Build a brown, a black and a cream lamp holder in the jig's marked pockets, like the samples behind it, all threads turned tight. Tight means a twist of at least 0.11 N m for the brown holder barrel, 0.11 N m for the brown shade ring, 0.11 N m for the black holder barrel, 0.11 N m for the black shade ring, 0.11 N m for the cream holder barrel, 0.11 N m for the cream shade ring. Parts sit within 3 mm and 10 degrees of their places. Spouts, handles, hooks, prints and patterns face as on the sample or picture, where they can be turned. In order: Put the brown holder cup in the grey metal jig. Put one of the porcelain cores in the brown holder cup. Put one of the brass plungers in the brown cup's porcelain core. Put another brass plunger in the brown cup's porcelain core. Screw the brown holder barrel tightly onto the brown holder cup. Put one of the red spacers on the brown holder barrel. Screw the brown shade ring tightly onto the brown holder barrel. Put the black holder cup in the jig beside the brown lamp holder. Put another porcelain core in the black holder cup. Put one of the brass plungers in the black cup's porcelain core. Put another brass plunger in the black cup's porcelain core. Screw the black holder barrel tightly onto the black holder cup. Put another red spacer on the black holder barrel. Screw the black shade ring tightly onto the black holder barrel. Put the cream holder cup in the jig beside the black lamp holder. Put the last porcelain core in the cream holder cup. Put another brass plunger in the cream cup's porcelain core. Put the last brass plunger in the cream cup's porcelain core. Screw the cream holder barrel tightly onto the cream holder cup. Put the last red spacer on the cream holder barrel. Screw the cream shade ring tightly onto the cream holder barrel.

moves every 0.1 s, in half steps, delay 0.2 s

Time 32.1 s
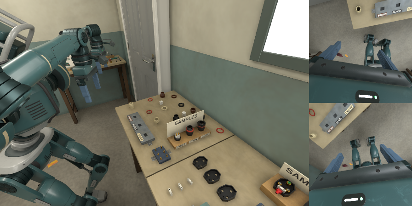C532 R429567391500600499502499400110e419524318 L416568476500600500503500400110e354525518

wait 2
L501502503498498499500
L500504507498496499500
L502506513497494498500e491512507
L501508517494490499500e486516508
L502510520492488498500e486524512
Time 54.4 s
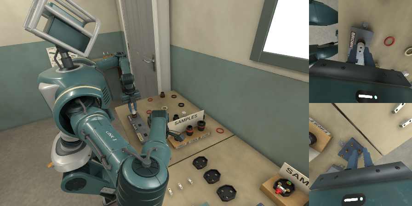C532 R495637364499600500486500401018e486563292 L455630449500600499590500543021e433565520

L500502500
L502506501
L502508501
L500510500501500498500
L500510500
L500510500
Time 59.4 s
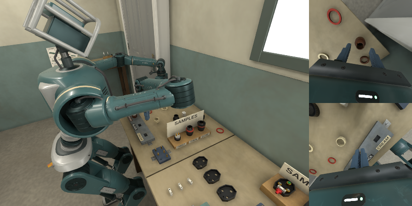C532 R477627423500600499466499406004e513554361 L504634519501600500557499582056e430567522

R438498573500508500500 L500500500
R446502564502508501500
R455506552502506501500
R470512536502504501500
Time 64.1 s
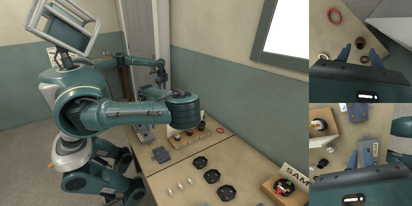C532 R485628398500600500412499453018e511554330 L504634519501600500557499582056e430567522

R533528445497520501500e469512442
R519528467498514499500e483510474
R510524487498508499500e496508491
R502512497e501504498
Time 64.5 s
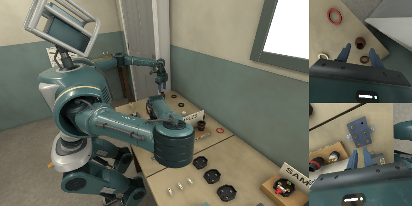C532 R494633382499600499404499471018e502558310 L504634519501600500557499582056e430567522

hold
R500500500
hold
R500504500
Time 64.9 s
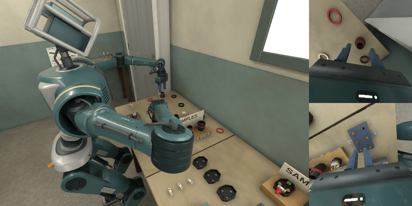C532 R495636380500600499403499475018e502559309 L504634519501600500557499582056e430567522

R500514500503500499500
R500522500
R500522500
R500518500
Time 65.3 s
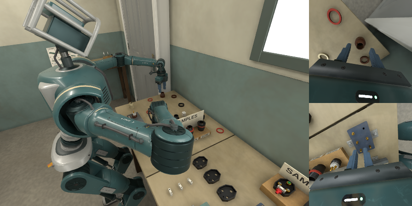C532 R495638380500600500403500475018e502560309 L504634519501600500557499582056e430567522

R502514501
R500510500
hold
hold
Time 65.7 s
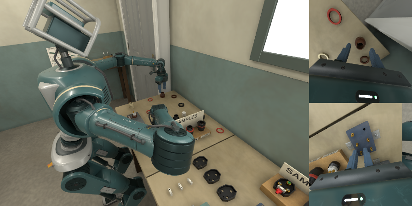C532 R495642380500600500403500475018e502561310 L504634519501600500557499582056e430567522

R500500500500500500482
hold
hold
hold
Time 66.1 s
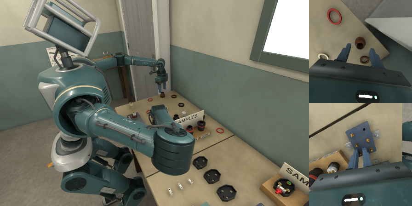C532 R495642380500600500403500475009e502562310 L504634519501600500557499582056e430567522

R500498500
R500484500
R500464500
R497440505
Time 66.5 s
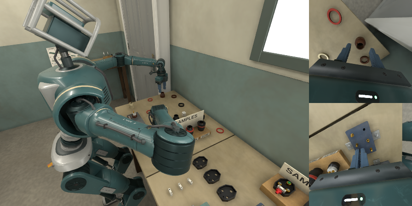C532 R495642380500600500403500475004e502562310 L504634519501600500557499582056e430567522

R494420510e496464495
R483418525e507458516
R475424543e521458540
R463442562e534462569
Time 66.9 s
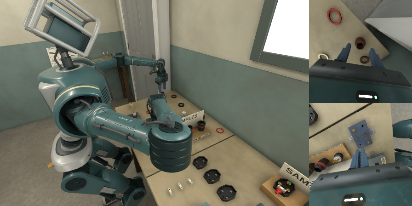C532 R494627382500600500403500475004e501557308 L504634519500600500557499582056e430567522

R454466575e539466591
R448484583e537470610
R449492586e530478615
R449496586e520484616
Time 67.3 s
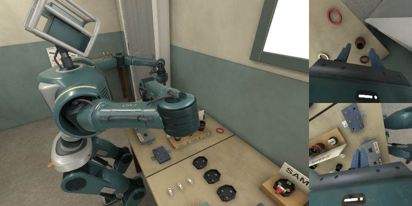C532 R486616396500600499403500475004e507548323 L504634519501600500557499582056e430567522

R446496587e511488616
R446496587e500488614
R447496585
R450496584
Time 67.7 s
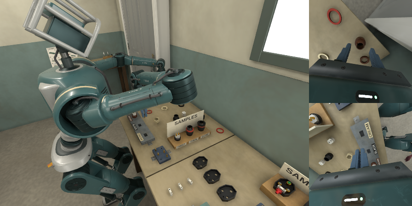C532 R474615415500600499403500475004e512544350 L504634519500600500557499582056e430567522

R450498584
R450512582
R453528577
R465542559
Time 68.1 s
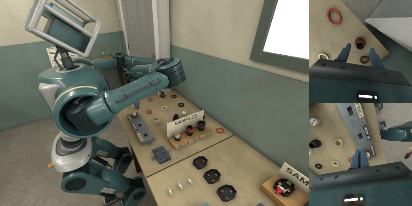C532 R463615434501600499403500475004e508543374 L504634519501600500557499582056e430567522

R479554536
R490550517
R496538507
R499522502
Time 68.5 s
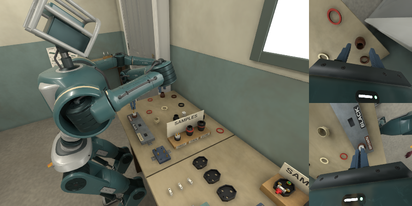C532 R456625445501600499403500475004e503548390 L504634519501600500557499582056e430567522

hold
hold
hold
hold
R500502500
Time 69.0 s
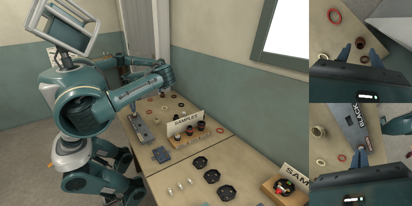C532 R456629446501600499403500475004e503552392 L504634519501600500557499582056e430567522

R501506498
R501508498
R503510499
R500510500
R500510500
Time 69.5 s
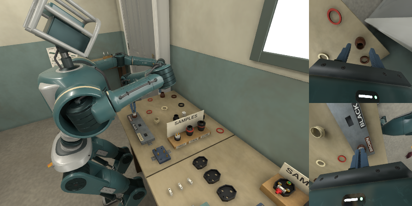C532 R456630445501600499403500475004e503552392 L504634519501600500557499582056e430567522

R500510500
R500510500
R500510500
R500510500
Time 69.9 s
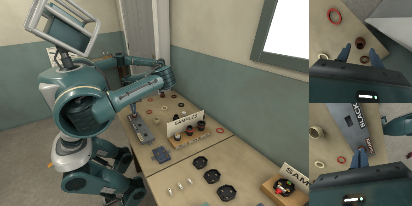C532 R456632445500600499403500475004e503553392 L504634519501600500557499582056e430567522

R500510500
hold
R500500500
hold
hold
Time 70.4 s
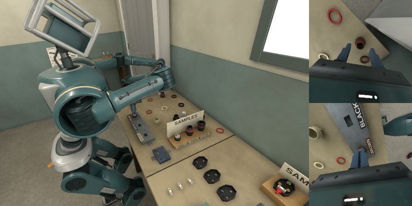C532 R456633445501600500403501475004e503554392 L504634519501600500557499582056e430567522

hold
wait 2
R500500500500500500514
hold
hold
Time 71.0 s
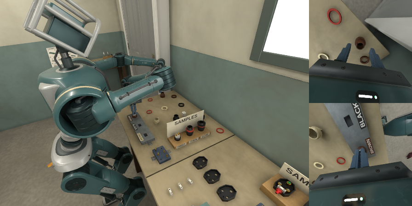C532 R456633445501600499403500475004e503554392 L504634519501600500557499582056e430567522

hold
R500496500500500500534 L500502500
R503480499500498500500 L500514500
R513464498498496499500 L498526499
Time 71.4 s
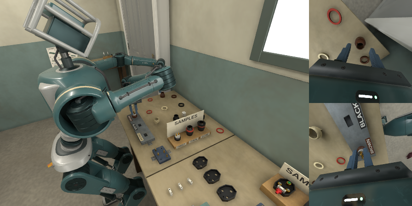C532 R456633445501600499403500475018e503554392 L504634519501600500557499582056e430567522

R547462495494490499500 L498536499
R580472491492484498500 L500538500
R599488489492482498500 L503534499
R607500489490480497500 L500528500
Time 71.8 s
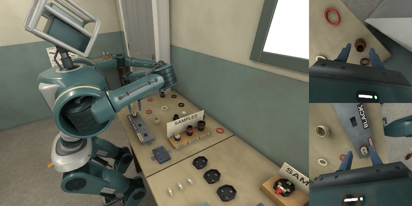C532 R461627445501600497404500471052e504551389 L504639519501600500557499582056e430569522

R607506489489480496500 L500520500
R607506489491480495500 L500514500500500500476
R607506489491480495500 L500508500
R609508488490478494500
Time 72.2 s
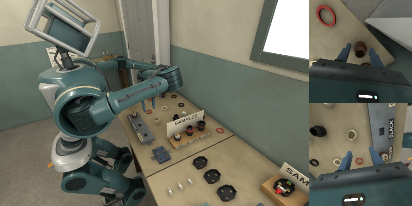C532 R484626442504599491410500457052e508551380 L504645519500600500557499582056e431572521

R608508490492478493500
R608506490492480493500
R608506490492480493500
R607506491492480493500 L500500500500500500492
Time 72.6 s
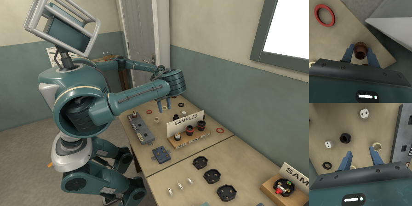C532 R508628440509598485418499443052e510553376 L504646519500600500557499582039e431573521

R607506491493480491500
R607506491493480491500 L500496500
R608508490493478491500 L497482494
R603508491493480491500 L490468485500498500500
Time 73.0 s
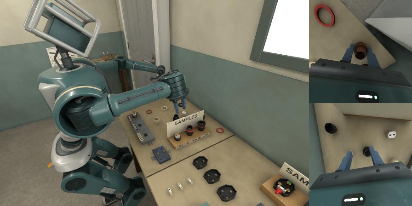C532 R532629438516597481427499432052e510556376 L504646519500600501557499582039e431573521

R590510493493482491500 L475462464
R574512497495486492500 L459464443500498500500
R549514499499490495500 L448472430500496500500
R528514500499494497500 L444478423499496502500
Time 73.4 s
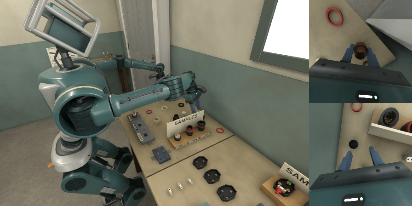C532 R554631435524595479438499422052e509561381 L501640515501600501556499583039e428570523

R512510500 L442484422499496502500
R503504502501498498500 L441486419499496502500
L441484419499496502500
L443484420499496502500e496486502
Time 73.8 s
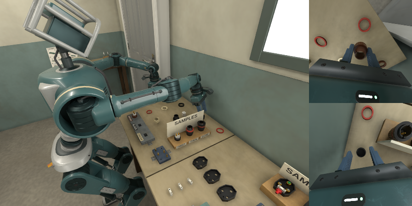C532 R562634435527594479442499419052e507564385 L490635498501600501554499584039e421567527

L443484420499496502500
L443484420499496502500
L443484420
L445486421500496500500
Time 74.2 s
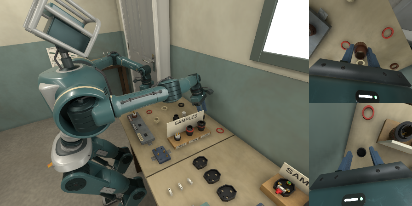C532 R562634435528594480442500418052e508564384 L477631480501600500551499586039e420565527

L445486421
L446488426499496502500
L453494438
L463498448497498501500
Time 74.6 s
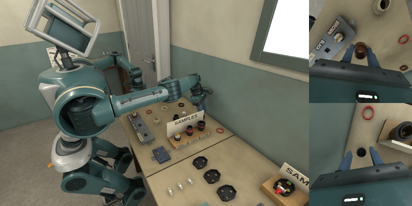C532 R562634435528594480442500418052e508564384 L465628462501600500549499587039e425564525

L475504464
L485510477500498500500
L493508489
hold
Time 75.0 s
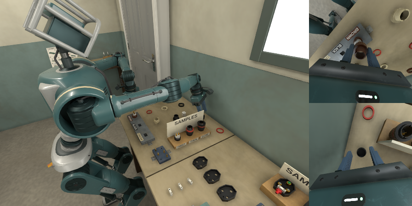C532 R562634435528594480442500418052e508564384 L456627451501600499547500588039e431565521

hold
hold
L500502500
L500506500
L502508501e501500498
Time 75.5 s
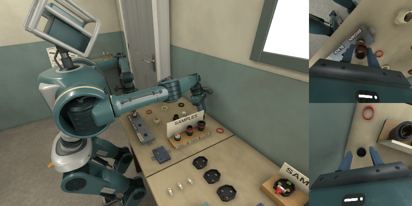C532 R562634435528594480442500418052e508564384 L455628449501600499547500588039e432566520

L502510501e501500498
L500510500e500504500
L500510500e500506500
L500510500e501506498
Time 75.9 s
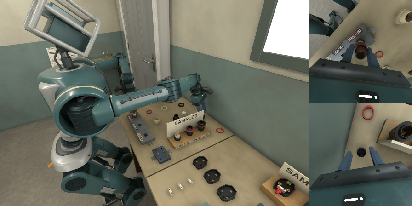C532 R562634435528594480442500418052e508564384 L456630449500600500547500588039e433566520

L500510500e500506500
L500512500e500506500
L500512500e500506500
L500510500e500504500
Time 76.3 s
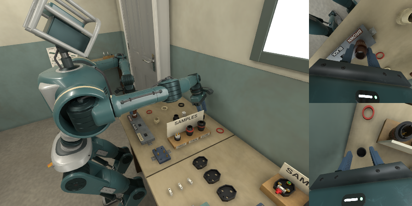C532 R562634435528594480442500418052e508564384 L456632449501600500547500588039e433568520

L500510500
L500510500
L500510500
L500508500
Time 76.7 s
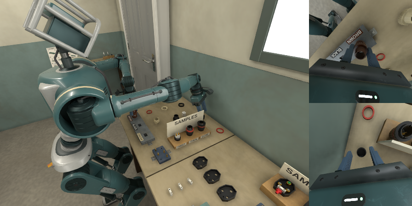C532 R562634435528594480442500418052e508564384 L456635449501600500547500588039e433569520

hold
hold
L500506500500546500500
L500506500500592500500
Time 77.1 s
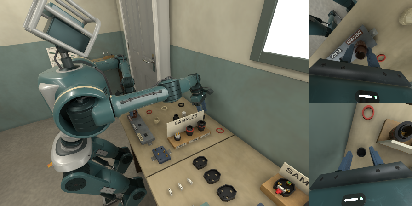C532 R562634435528594480442500418052e508564384 L455636449501600500547500588039e433569520

R500500500 L499506502502606501500
L499506502502608501500e506480497
L499506502502608501500
L499506502502608501500
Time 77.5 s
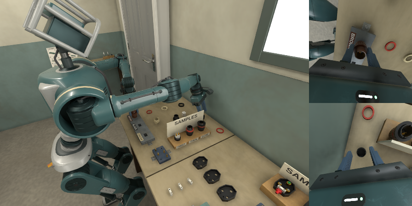C532 R562634435528594480442500418052e508564384 L456636449501600500590499543039e433568520

L499506502502608501500
L499506502502608501500
L499506502502610501500e506486494
L499506502502610501500
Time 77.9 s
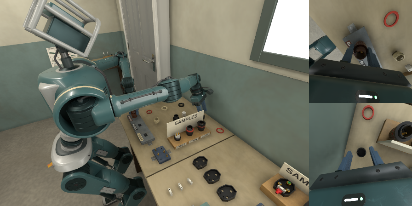C532 R562634435528594480442500418052e508564384 L456636449501600500593499464039e434564519

L499506502501608503500
L499506502501608503500e506484494
L499506502502608501500
L499506502502608501500
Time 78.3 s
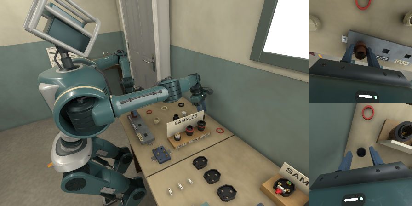C532 R562634435528594480442500418052e508564384 L456636449501600499537499407039e435561519

L499506502502608501500
L499506502502608501500e507484492
L499506502502608501500
L499506502503600499500
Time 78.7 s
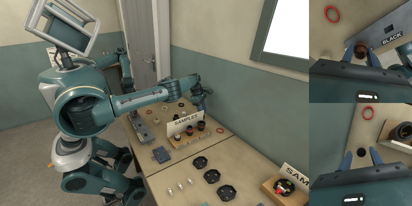C532 R562634435528594480442500418052e508564384 L456636449501600499457499410039e435558518

L499506502503564499500
hold
L499506502502504501500
hold
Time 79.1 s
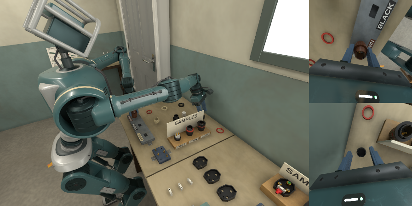C532 R562634435528594480442500418052e508564384 L456636449502600499415501448039e436555517

L500500500500500500500
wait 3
L500500500500500500510
hold
hold
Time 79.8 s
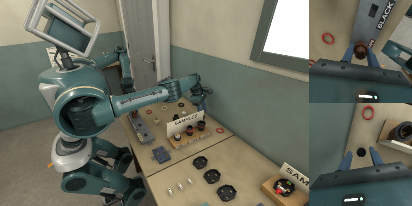C532 R562634435528594480442500418052e508564384 L456636449501600499414501448039e436555517

hold
L500500500500498500500
L500502500500464500500
L499506502500422500500
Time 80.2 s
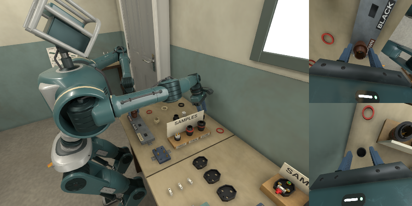C532 R562634435528594480442500418052e508564384 L456636449501600499415501448049e436555517

L499504502500400500500
L500502500498396499500
L503500499498396499500e496512502
L500500500497394501500
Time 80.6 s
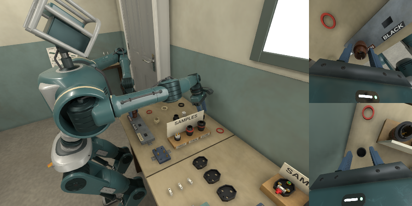C532 R562634435528594480442500418052e508564384 L455636449501600500458500409049e436558518

L500500500498394499500
L500500500498396499500
L500500500500396500500
L500500500499394502500e499508502
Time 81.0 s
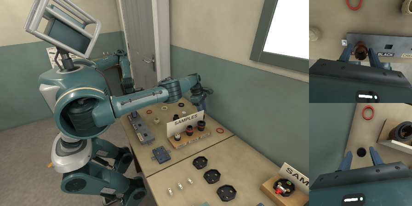C532 R562634435528594480442500418052e508565384 L455637449502600499536499407049e434561519

L500500500498394499500
L500502500498396499500
L500502500498396499500
L500500500498394499500
